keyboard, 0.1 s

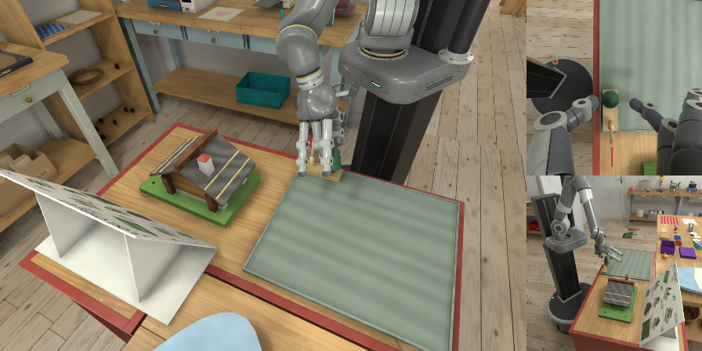R 155 517 601, 34 91 -24, -49 -5 -87, 53, tips 0 -39 176, 30 121 160, 0 37 178, -30 125 157. Camera 633, -4 71 70, 100 5 0

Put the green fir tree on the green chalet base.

> d1 f7 w1
